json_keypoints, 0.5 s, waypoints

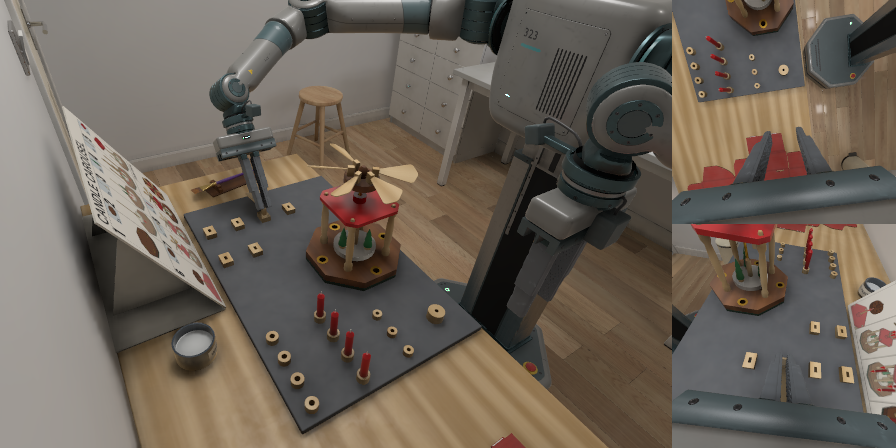R 661 -240 54, -1 60 -80, 100 2 0, 8. L 520 330 224, 1 0 -100, -100 -1 -1, 45. Base. Camera 952 495 622, -44 -65 -62, -85 52 6
{"right": {"points": [661.7, -312.4, 150.1, 646.7, -240.2, 54.4, 674.6, -239.7, 54.4]}, "left": {"points": [519.1, 330.1, 344.3, 487.6, 330.2, 224.1, 552.2, 330.7, 224.5]}, "base": [0.0, 0.0, 0.000]}

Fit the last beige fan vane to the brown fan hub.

{"right": {"points": [661.9, -311.3, 180.9, 651.0, -239.0, 85.2, 671.0, -238.7, 85.3]}, "left": {"points": [519.1, 330.0, 344.4, 487.6, 330.0, 224.2, 552.2, 330.5, 224.6]}}
